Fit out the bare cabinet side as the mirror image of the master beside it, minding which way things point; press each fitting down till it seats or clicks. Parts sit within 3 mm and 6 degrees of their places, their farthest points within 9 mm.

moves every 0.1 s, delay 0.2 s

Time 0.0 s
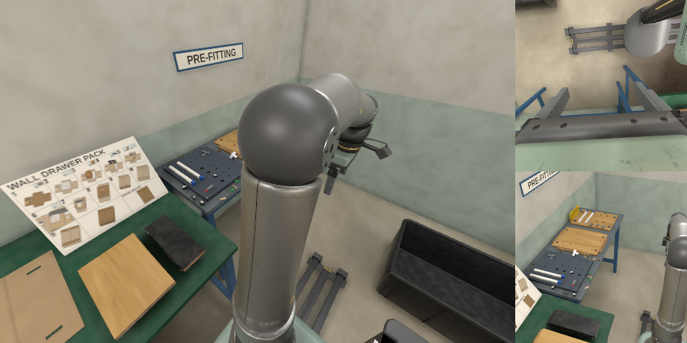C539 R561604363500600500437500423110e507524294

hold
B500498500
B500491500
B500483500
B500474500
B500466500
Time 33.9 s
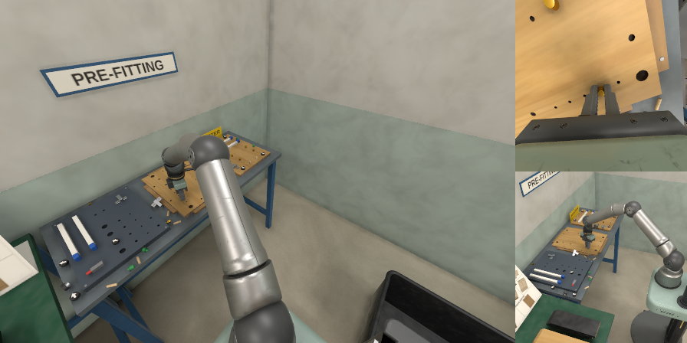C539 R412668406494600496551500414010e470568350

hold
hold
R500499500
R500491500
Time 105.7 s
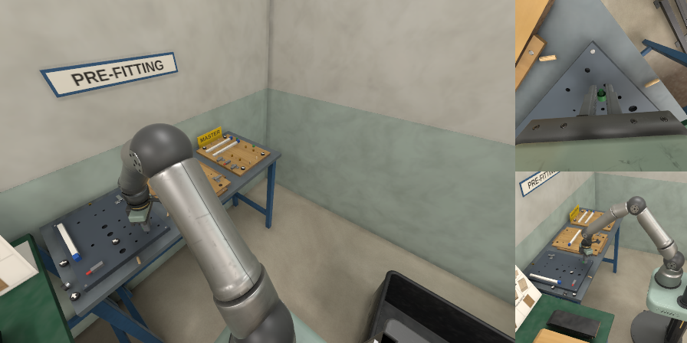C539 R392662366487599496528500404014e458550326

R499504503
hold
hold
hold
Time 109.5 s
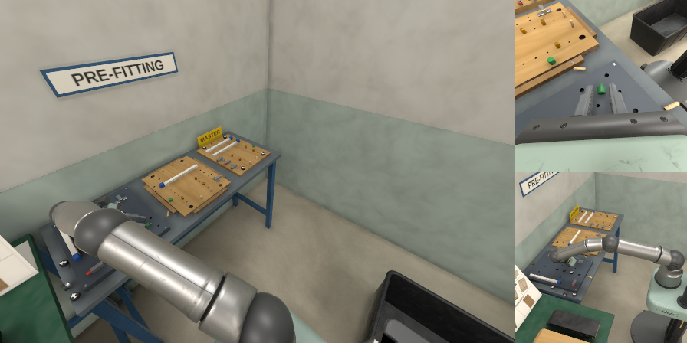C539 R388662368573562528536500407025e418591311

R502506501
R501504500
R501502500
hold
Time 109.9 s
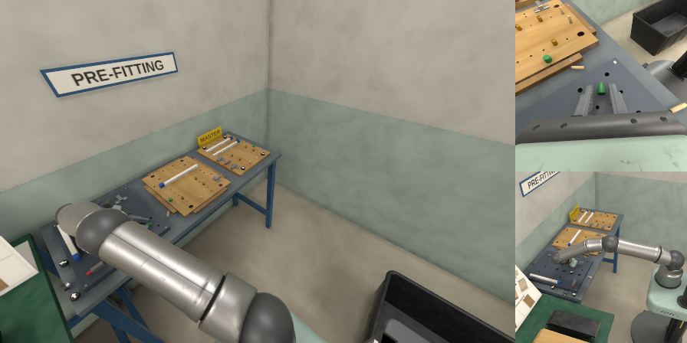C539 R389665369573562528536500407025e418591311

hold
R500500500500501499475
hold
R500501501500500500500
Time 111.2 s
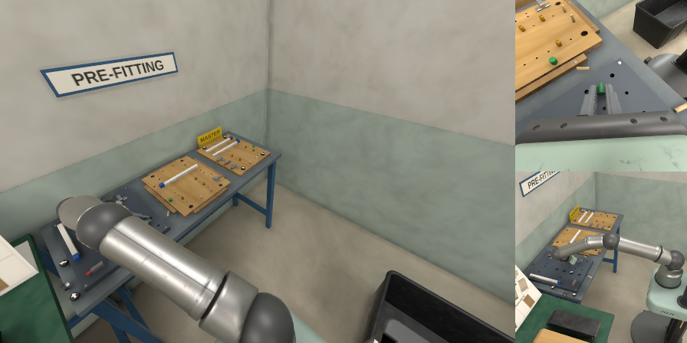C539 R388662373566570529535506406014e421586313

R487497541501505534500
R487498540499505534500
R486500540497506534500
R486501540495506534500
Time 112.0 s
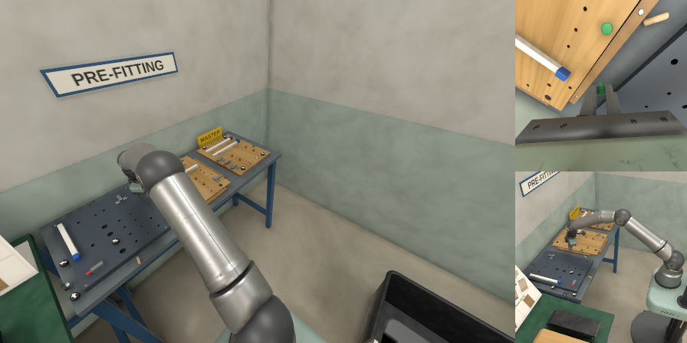C539 R377659408482596522499522402014e447569337

R490507531491504525500
R493507522493502518500
R496507512496501510500
R499506504
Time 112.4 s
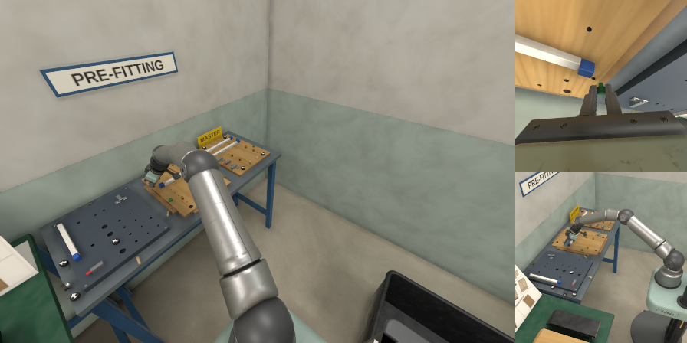C539 R371662425441580511485503401014e464586356

R499502499500500501500
R500501499
R500501500
hold
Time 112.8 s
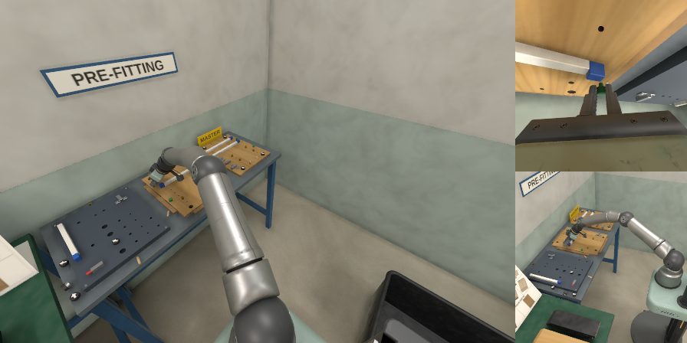C539 R371663427437577510484500401014e465589358

hold
R500502500
R500504499501500501500
R500505499
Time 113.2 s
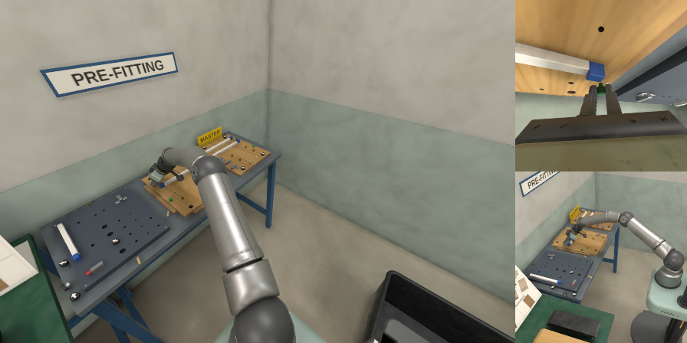C539 R371663427437577510484500401014e465589358

R501503500
R501503501
R501503501
R500504500500500499500
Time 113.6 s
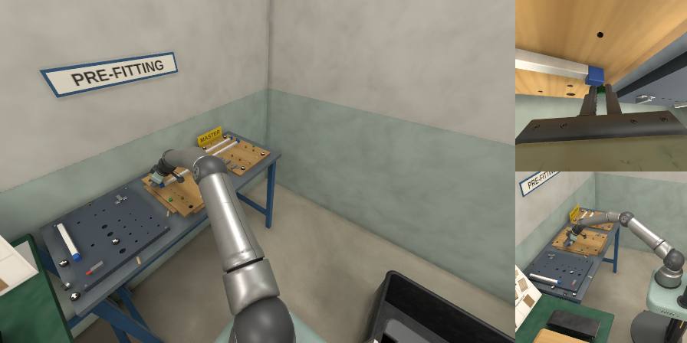C539 R371665427436576510484501401013e466589358

R500505499
R501504499499500499500
hold
hold
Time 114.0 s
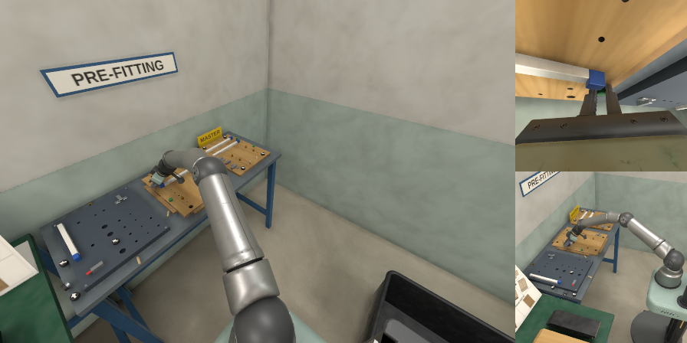C539 R371667427436576511484501401013e465590358

R500500500500500500500
R500499500501500501510
R500499500501500501508
R500499500500500500500
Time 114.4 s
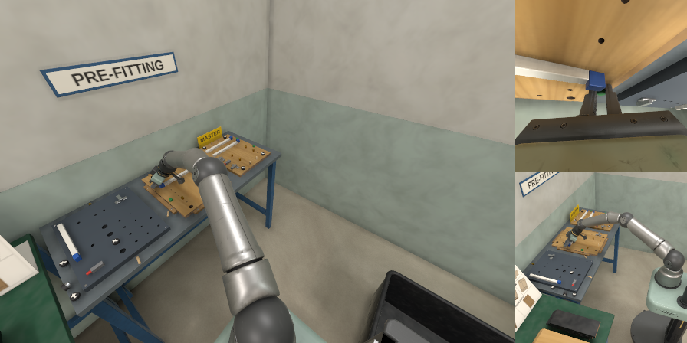C539 R371667427436576511484501401024e466590359

hold
hold
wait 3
R500494500
R500489500500501499478
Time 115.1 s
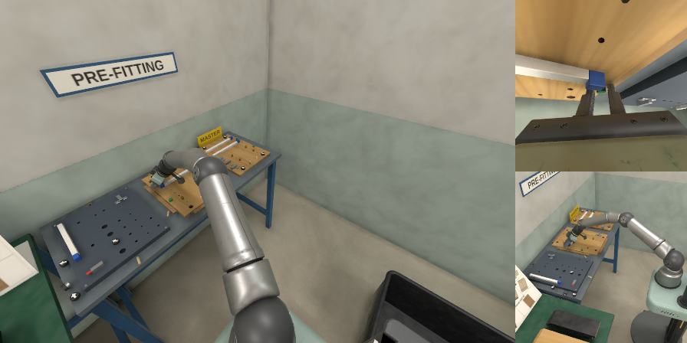C539 R371667427436576511484501401021e466590358

R498489501498504493500
R496494501496508487500
R493498501495510484500
R495500501496510484500
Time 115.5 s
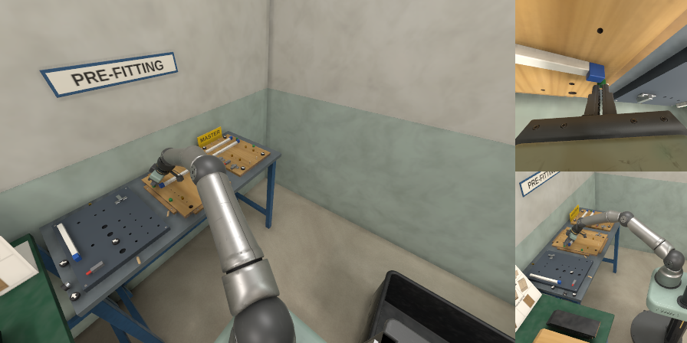C539 R371663427440579511482500402000e463588357

R496503500498507489500
R498502500500504496500
R500503501500502499500
R500505500
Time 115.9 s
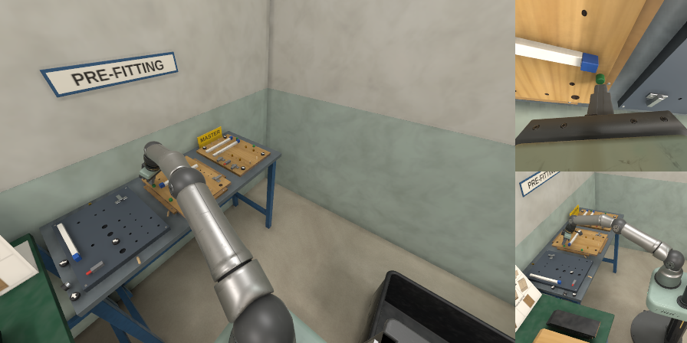C539 R369663427459590513469500405000e449595351

R500507499
R501508499499499499500
R501512499
R501515499
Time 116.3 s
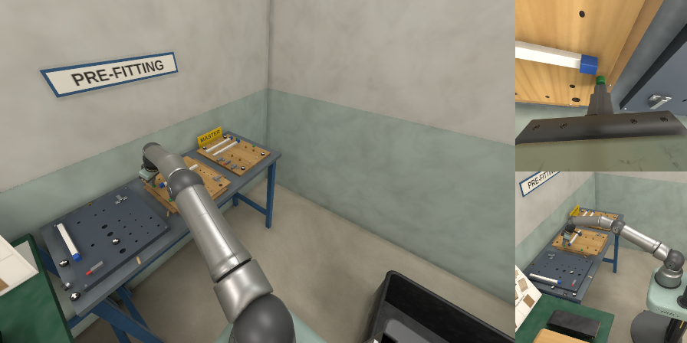C539 R368664428460591514467500406000e449596351

R501519498499500498500
R502522498498500497500
R502523498
hold
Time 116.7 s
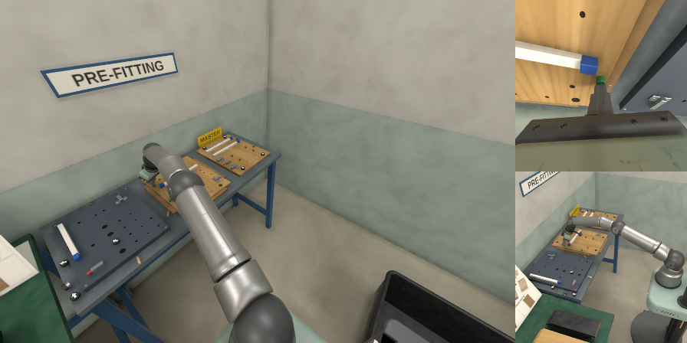C539 R368665428460591514467500406000e448598351

hold
R502512498
R502502497
R502496494498500498500
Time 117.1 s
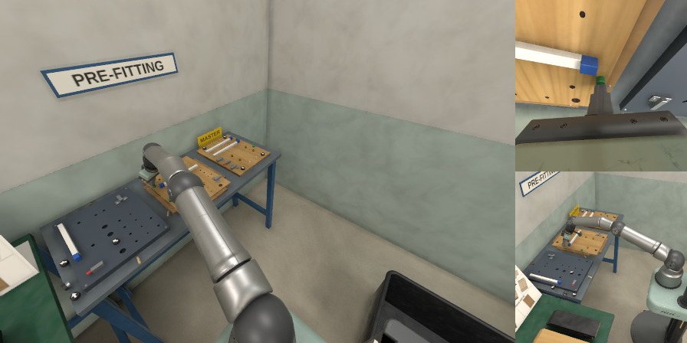C539 R368665428460591514467500406000e448598351

R500491489498501498500
R498487473497502496500
R498488454496504493540
R498490442495505492540
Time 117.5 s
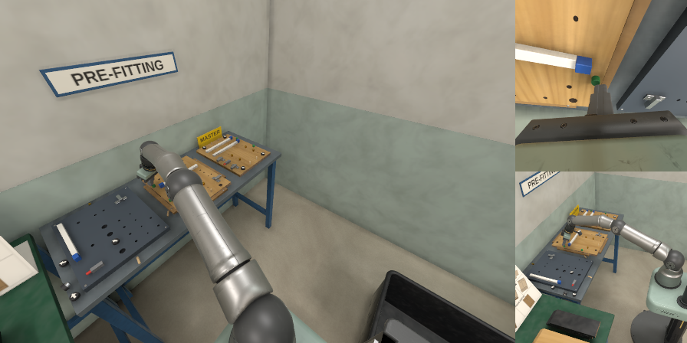C539 R369662424464592511466498406000e448595350

R497494438494505491540
R497496437494506490528
R496497436494506490500
R497498435494506491500
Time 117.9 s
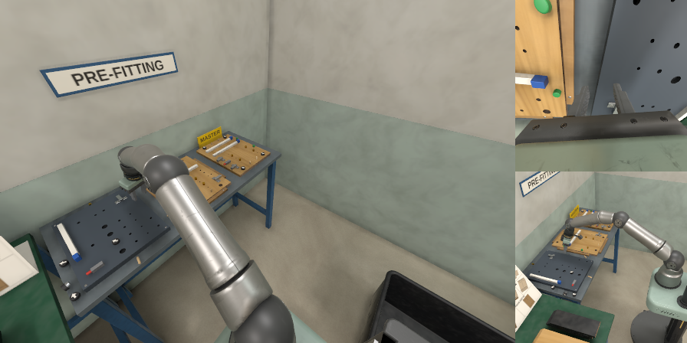C539 R367659399476597506459496409054e445575339

R497499436494506491500
R497499436494506490500
R497501436495506489500
R497501437496505490500
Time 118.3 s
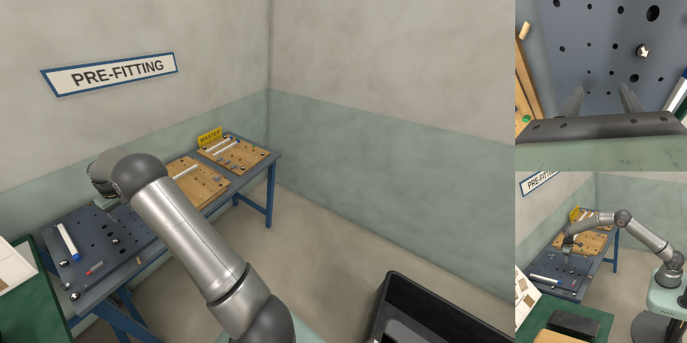C539 R366658367492600498448494415059e439563321

R496502437496505490500
R497503439495506490500
R497505443496505491500
R498506458497504493500
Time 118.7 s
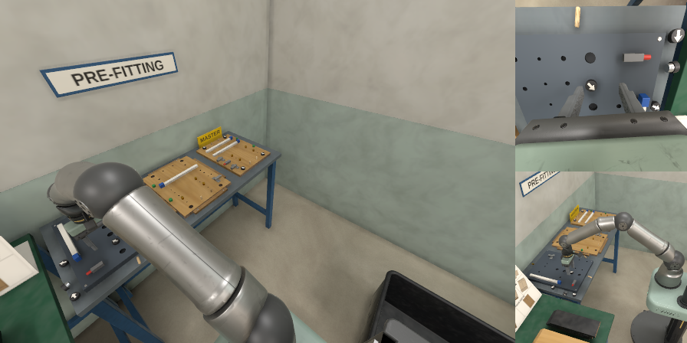C539 R364658339506599492440498420059e434560309

R499506472498503495500
R499506487
R499504495
R500502500
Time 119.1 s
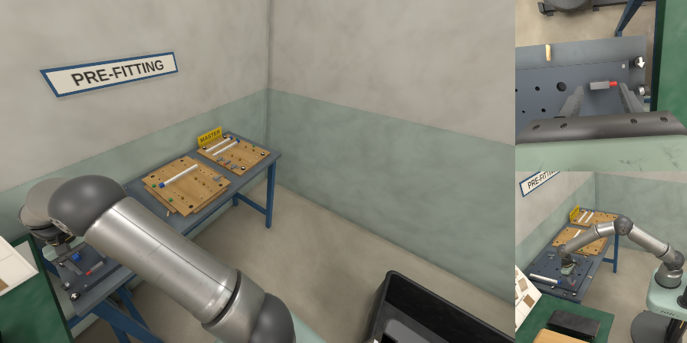C539 R363661326514598489437500422059e431561304

hold
hold
R500504500
R500508500
R500510500500501500500
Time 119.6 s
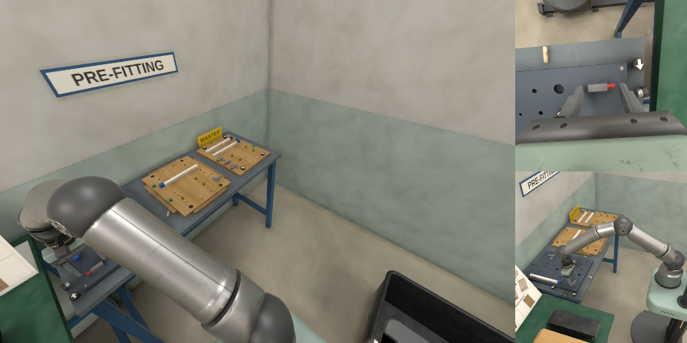C539 R363662325513598489437500422059e430562304

R501509499
R501508499
R500506500
R500504500
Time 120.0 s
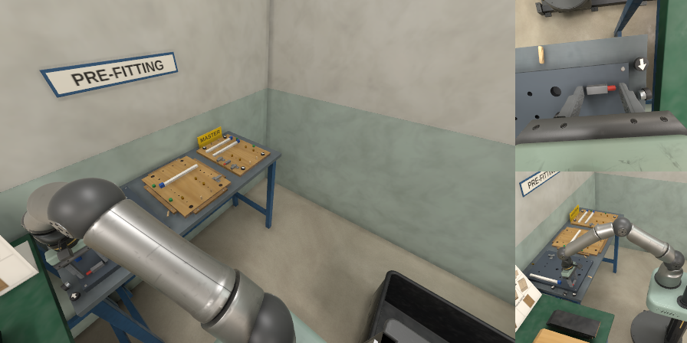C539 R364665325513598489436500423059e429563304

hold
hold
R500500500500500500460
R500500500500500500460
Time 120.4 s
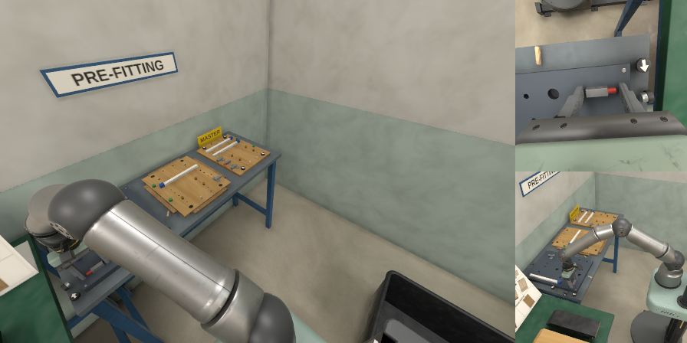C539 R364667325513598489436500423059e429564304

R500500500500500500460
R500500500500500500490
R500500500500500500490
R500500500500500500490
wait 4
R500492500
R501485502500502500500
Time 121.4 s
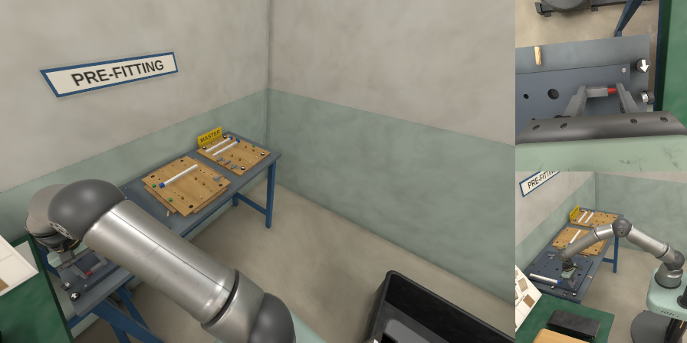C539 R364667325513598489436500423049e429564304

R508485514502510500500
R516489527504519499500
R521492536505525500500
R523496541505529500500
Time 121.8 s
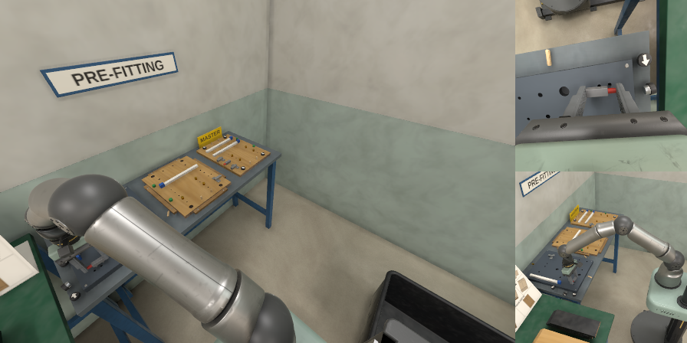C539 R366662329512599490428502430049e431561304

R525497544505530500500
R525498544505531500500
R525498543505531500500
R525499543505530501500
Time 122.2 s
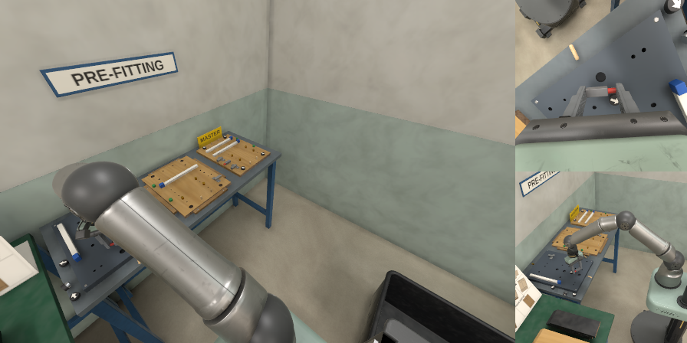C539 R377660347509599493406506468049e436557307

R525499544504530501500
R525499544504531501500
R524499543504531502500
R525499543504531502500
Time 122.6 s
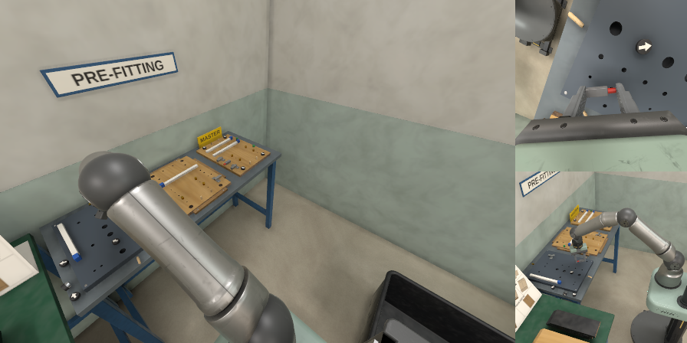C539 R388659366505600496401505515049e439556312

R525499543503531502500
R524500544502530502500
R525500543502530503500
R525500543502531503500
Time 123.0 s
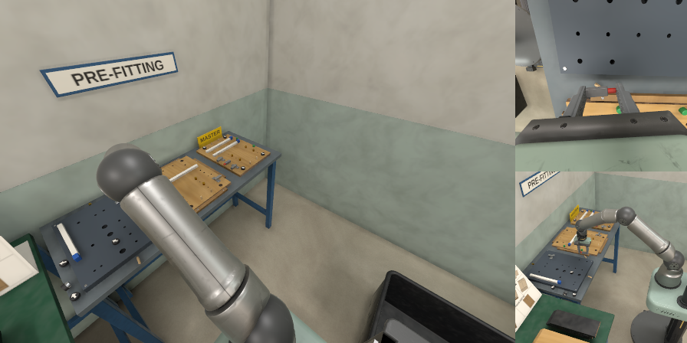C539 R400659388500600500423500563049e442558320

R525499543502531503500
R524501543502531504500
R525501543501530504500
R525501543501530504500
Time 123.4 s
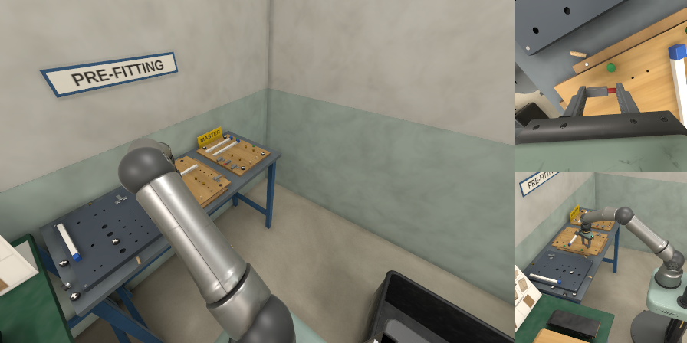C539 R410659404496600503455496589049e444562326

R525501544501531504500
R524501543500531505500
R524502543500530505500
R525503543500530505500
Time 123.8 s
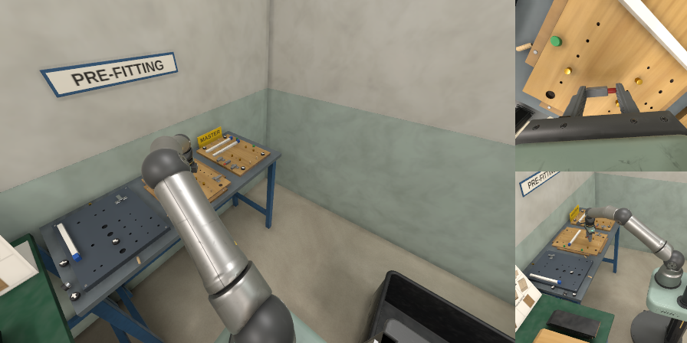C539 R422659426492599506507494600049e449571340

R525503543499530505500
R524505541499529505500
R518507532500523504500
R511508521500515503500
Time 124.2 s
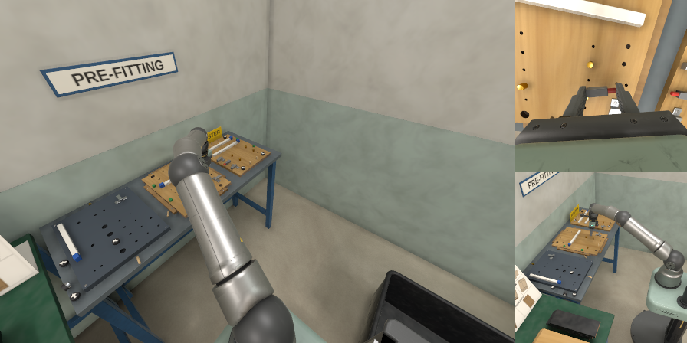C539 R433661444488599509551498586049e457584352

R506506511500508502500
R503505504
hold
hold
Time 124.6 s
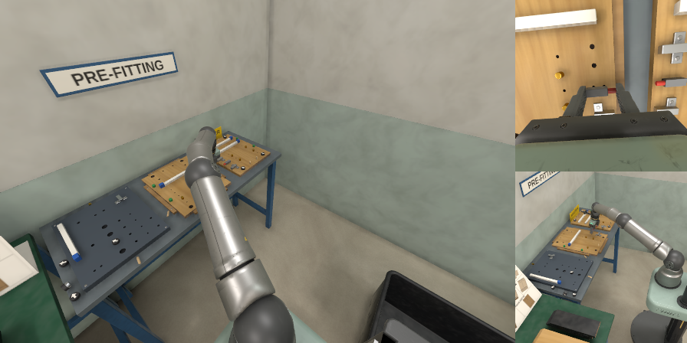C539 R437663451487598511563500578049e461590356

hold
R500502500
R500504500501499501500
R500505500
R499503500
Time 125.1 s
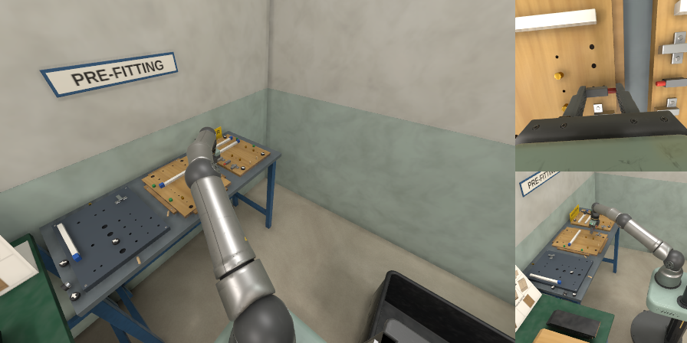C539 R437664450487598511563500578049e461590356

R499503500
R500503500
R500504500
R500505499499500500500
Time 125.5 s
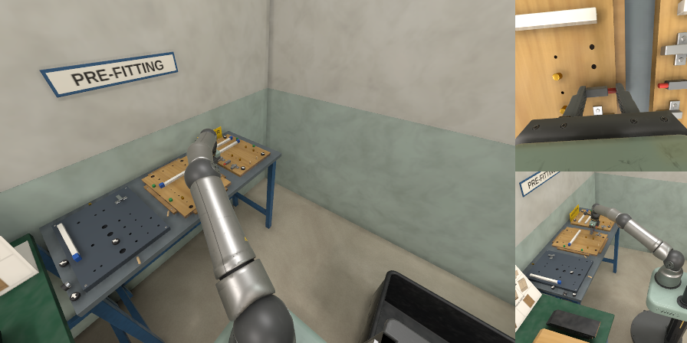C539 R436666451486598512562500578049e460590356

hold
hold
R500500500
hold
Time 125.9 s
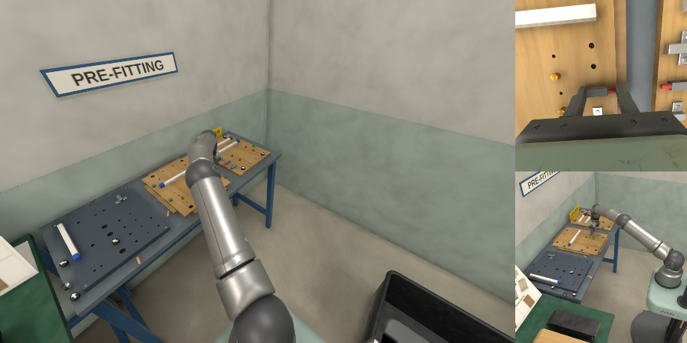C539 R436667450486598511562500578049e460591356

R500501500
R500503499
R500506499
R500509499499500500500
R500512499
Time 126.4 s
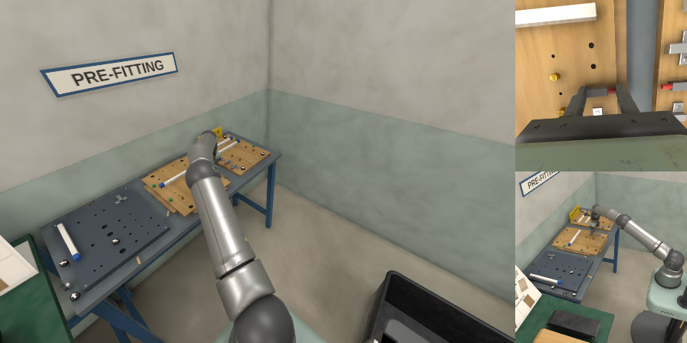C539 R436668450486598511562500578049e460592357

R500515499
R500518498
R500519498498501499500
R500518498
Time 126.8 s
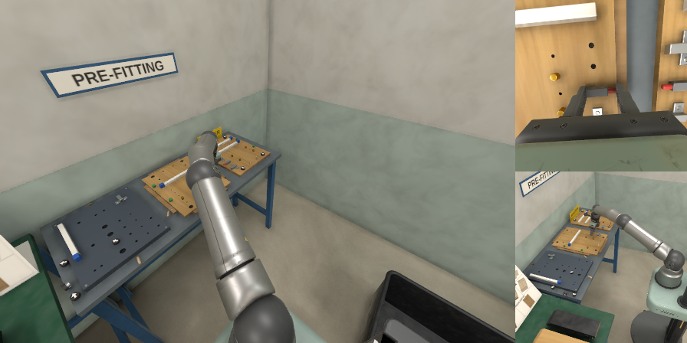C539 R436668451485598512562500578049e460592357

hold
hold
R500511499499500500500
R500504500500500500500
R499502500
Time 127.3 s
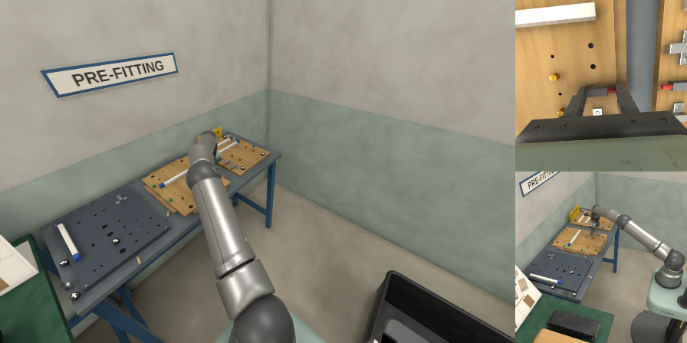C539 R436668451486598511563500578049e460593358

R499500500500500500510
R499500500501500501507
hold
hold
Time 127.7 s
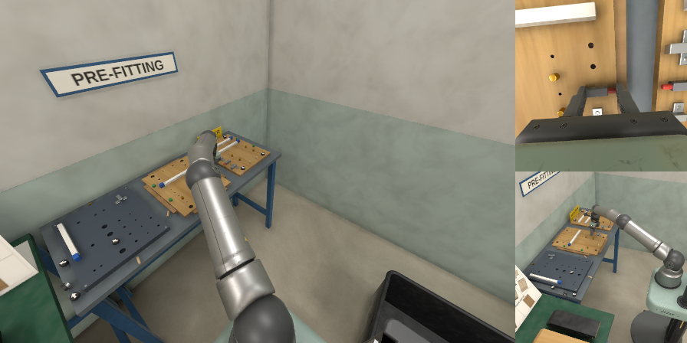C539 R436668450486598511562500578059e460591356

R500498501
R500490500
R500483498500498499500
R495484489501488498500
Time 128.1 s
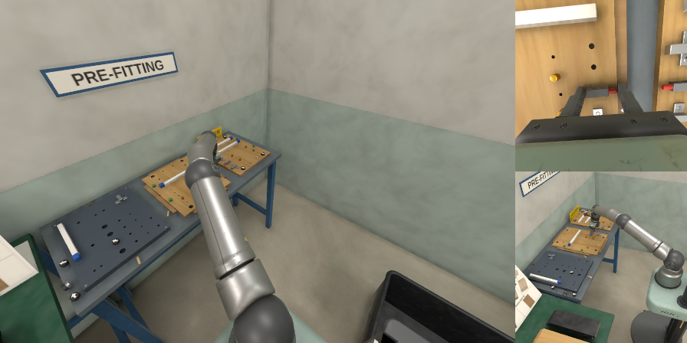C539 R436668450485598512562500578056e460591356

R488490478502477496461e485477483
R485495470503471495500
R484498468503468495500
R484499468503466494500
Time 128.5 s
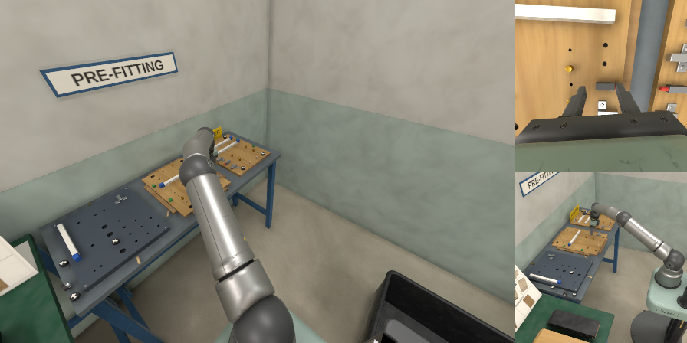C539 R433662444487599511542496591020e455581350

R483500468503466494500
R483501467502466495500
R485501467502466495500
R484501467502466495500
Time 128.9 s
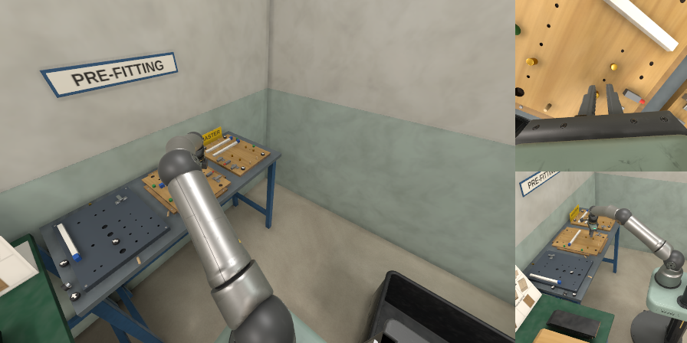C539 R426661430490599510492489599017e451571340

R483501467502466495500
R484501468501466495500
R484501468501466495500
R484502468501466496500
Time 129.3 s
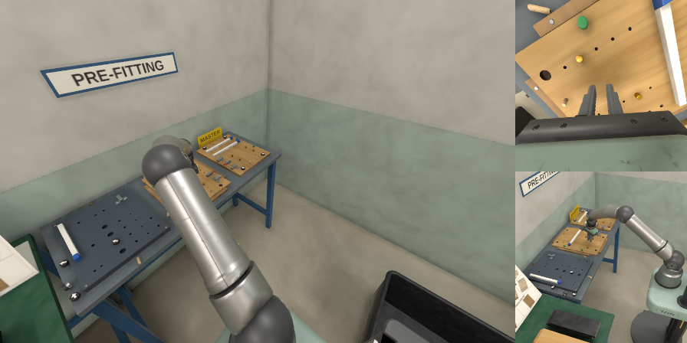C539 R419662415492599508443489581017e449563333

R484503467500466496500
R484503467500466496500
R483503467500466496500
R484503468500466496500
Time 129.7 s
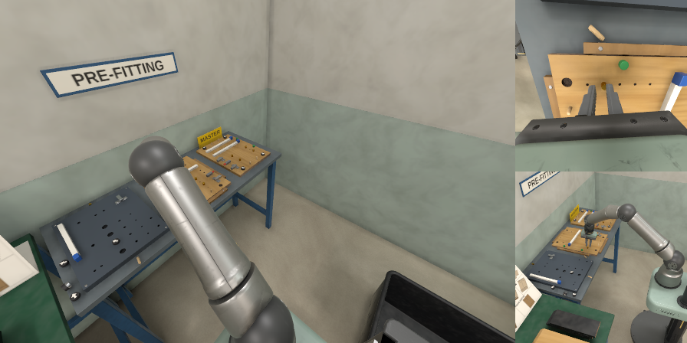C539 R411663401495600506409493541017e449558327

R485505469500467496500
R487507474500472497500
R490508480499479498500
R494507489499488499500
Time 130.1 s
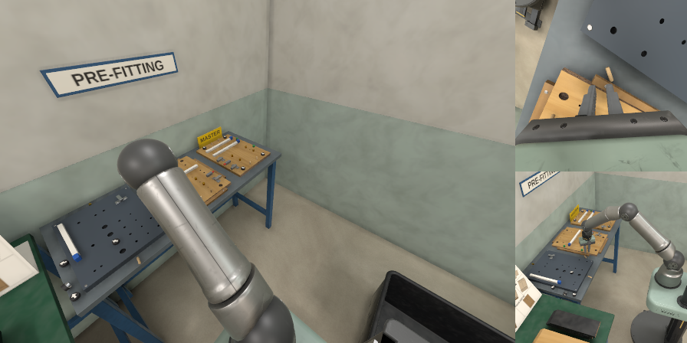C539 R404665387498600505400499491017e448555322

R498505496
hold
R500501500500500500500
R500500500
